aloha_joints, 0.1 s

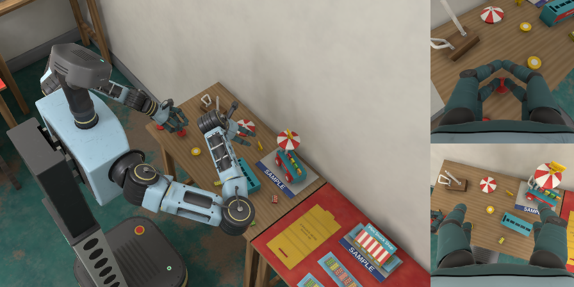R joints 68 58 -69 131 53 -78 146, 485 -148 239, 57 15 -81, 26 -96 0, 112, tips 19 -66 131, 19 66 131, -19 66 131, -19 -66 131. L joints 22 60 -63 125 17 -35 127, 431 103 69, 58 -50 -65, -65 -76 -1, 0, tips 19 6 130, 19 -7 131, -19 -10 131, -19 10 131. Torso joints 719. Base. Camera -186 -909 1578, 35 46 -81, 78 -63 -2
[0.387, 1.051, -1.100, 2.187, 0.297, -0.614, 2.216, 0.00, 0.019, 0.006, 0.130, 0.019, -0.007, 0.131, -0.019, -0.010, 0.131, -0.019, 0.010, 0.131, 1.184, 1.018, -1.202, 2.287, 0.924, -1.360, 2.541, 1.00, 0.019, -0.066, 0.131, 0.019, 0.066, 0.131, -0.019, 0.066, 0.131, -0.019, -0.066, 0.131, 0.719, 0.000, 0.000, 0.000]

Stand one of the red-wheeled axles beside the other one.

[0.390, 1.133, -1.117, 2.207, 0.357, -0.530, 2.166, 0.00, 0.019, 0.004, 0.129, 0.019, -0.003, 0.129, -0.019, -0.003, 0.129, -0.019, 0.003, 0.129, 1.184, 1.017, -1.202, 2.285, 0.924, -1.361, 2.540, 1.00, 0.019, -0.066, 0.131, 0.019, 0.066, 0.131, -0.019, 0.066, 0.131, -0.019, -0.066, 0.131, 0.719, 0.000, 0.000, 0.000]
